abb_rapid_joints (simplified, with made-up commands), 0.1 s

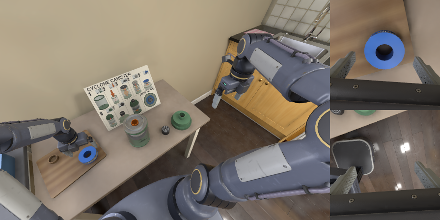R joints 29 -10 3 97 -17 84 -25, 293 -422 354, 0 0 -100, 0 -100 0, 110. L joints -1 38 -9 100 -21 42 10, 477 249 84, 0 -1 -100, 0 -100 1, 110. Torso joints 498. Base. Camera 43 -31 748, 59 -26 -76, -40 -92 0
T_ROB_R: MoveAbsJ [29.2,-9.6,3.4,97.0,-17.5,83.9,-25.2], v10, fine, tool0;
T_ROB_R: g_MoveTo 110.0;
T_ROB_L: MoveAbsJ [-1.1,38.3,-8.8,99.8,-21.3,42.3,10.1], v10, fine, tool0;
T_ROB_L: g_MoveTo 109.8;
Set_torso [497.6];
Set_base [0.0,0.0,0.0];

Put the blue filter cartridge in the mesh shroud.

T_ROB_L: MoveAbsJ [-0.8,39.5,-9.2,100.0,-21.6,40.6,10.3], v100, fine, tool0;
